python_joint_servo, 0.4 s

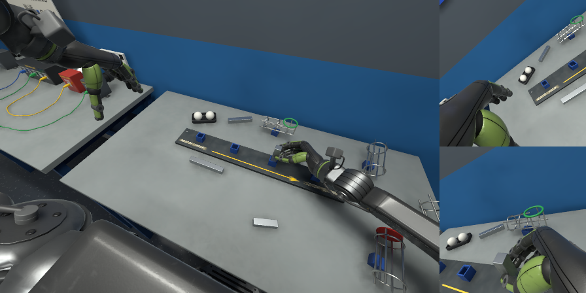R joints 56 43 -78 103 -144 18 -82, 519 -3 926, 0 86 -51, 100 2 5, 16, tips 16 28 124, 21 60 126, 4 59 125, -12 53 121, -28 55 109. L joints 55 113 -23 129 105 -74 29, 312 382 1159, 0 0 -100, -100 0 0, 96, tips 15 12 123, 21 -106 124, 4 -106 125, -13 -107 122, -28 -104 102. Torso joints 421. Base. Camera 92 33 1388, 60 27 -75, 40 -91 0
right.servo_j([0.977, 0.745, -1.356, 1.789, -2.519, 0.322, -1.424])
right.gripper.move(0.016)
right.move_thumb(0.016, 0.028, 0.124)
right.move_index(0.021, 0.060, 0.126)
right.move_middle(0.004, 0.059, 0.125)
right.move_ring(-0.012, 0.053, 0.121)
right.move_little(-0.028, 0.055, 0.109)
left.servo_j([0.965, 1.968, -0.404, 2.250, 1.835, -1.293, 0.501])
left.gripper.move(0.096)
left.move_thumb(0.015, 0.012, 0.123)
left.move_index(0.021, -0.106, 0.124)
left.move_middle(0.004, -0.106, 0.125)
left.move_ring(-0.013, -0.107, 0.122)
left.move_little(-0.028, -0.104, 0.102)
torso.move(0.421)
base.move(0.000, 0.000, 0.000)

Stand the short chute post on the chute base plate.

right.servo_j([0.987, 0.760, -1.364, 1.795, -2.504, 0.316, -1.429])
right.gripper.move(0.047)
right.move_thumb(0.015, 0.011, 0.124)
right.move_index(0.021, 0.081, 0.125)
right.move_middle(0.004, 0.078, 0.125)
right.move_ring(-0.012, 0.074, 0.121)
right.move_little(-0.028, 0.082, 0.109)
